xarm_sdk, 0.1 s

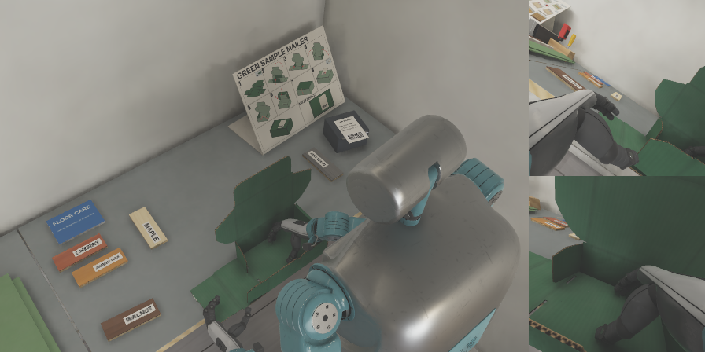R 395 -2 840, 7 41 -91, 100 -5 5, 72, tips 15 4 124, 21 90 126, 4 91 125. L 321 229 865, 57 -79 -21, -82 -57 -9, 72, tips 15 -4 124, 21 -91 125, 4 -90 125. Base. Camera -261 593 2181, 51 -41 -75, -62 -79 1
right.set_servo_cartesian([394.7, -1.7, 839.9, 176.6, -24.4, 88.6])
right.set_gripper_position(636)
right.move_thumb(15.1, 3.6, 124.5)
right.move_index(21.4, 90.2, 125.6)
right.move_middle(4.2, 90.7, 125.1)
left.set_servo_cartesian([320.6, 229.1, 864.6, -157.3, -76.9, -77.4])
left.set_gripper_position(636)
left.move_thumb(15.3, -3.6, 124.1)
left.move_index(21.1, -90.6, 125.2)
left.move_middle(4.2, -90.2, 124.8)
base.move(0.0, 0.0, 0.0)

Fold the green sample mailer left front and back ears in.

right.set_servo_cartesian([393.6, -2.6, 826.6, 176.6, -24.0, 88.2])
right.set_gripper_position(673)
right.move_thumb(13.1, 1.6, 124.4)
right.move_index(21.4, 89.5, 125.5)
right.move_middle(2.6, 96.3, 126.0)
left.set_servo_cartesian([322.5, 228.8, 864.0, -156.9, -76.7, -77.7])
left.set_gripper_position(642)
left.move_thumb(15.6, -4.1, 124.2)
left.move_index(21.1, -90.2, 125.0)
left.move_middle(4.1, -90.0, 124.8)
base.move(0.2, 0.0, 0.0)
